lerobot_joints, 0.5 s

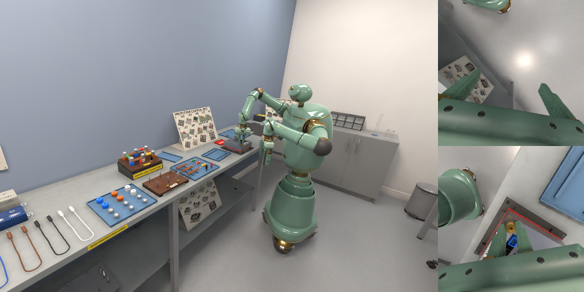R joints 135 4 -132 92 146 -65 168, 509 -30 82, 0 0 -100, 100 6 0, 19. L joints 100 72 -78 121 135 -121 92, 433 331 123, 1 0 -100, -1 100 0, 110. Torso joints 231. Base. Camera 817 1422 627, -9 -93 -37, -100 7 7
{"right_j1.pos": 134.6, "right_j2.pos": 4.0, "right_j3.pos": -132.2, "right_j4.pos": 91.7, "right_j5.pos": 145.6, "right_j6.pos": -65.5, "right_j7.pos": 167.9, "right_grip.pos": 17, "left_j1.pos": 100.0, "left_j2.pos": 71.7, "left_j3.pos": -78.2, "left_j4.pos": 121.2, "left_j5.pos": 135.4, "left_j6.pos": -121.3, "left_j7.pos": 91.6, "left_grip.pos": 100, "t1.pos": 230.8, "forward.pos": 0.0, "left.pos": 0.0, "turn_left.pos": 0.0}

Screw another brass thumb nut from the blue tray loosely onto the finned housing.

{"right_j1.pos": 134.5, "right_j2.pos": 4.0, "right_j3.pos": -132.3, "right_j4.pos": 91.9, "right_j5.pos": 145.3, "right_j6.pos": -65.3, "right_j7.pos": 167.7, "right_grip.pos": 31, "left_j1.pos": 100.0, "left_j2.pos": 71.8, "left_j3.pos": -78.2, "left_j4.pos": 121.2, "left_j5.pos": 135.4, "left_j6.pos": -121.2, "left_j7.pos": 91.5, "left_grip.pos": 100, "t1.pos": 230.7, "forward.pos": -0.1, "left.pos": -0.1, "turn_left.pos": 0.0}
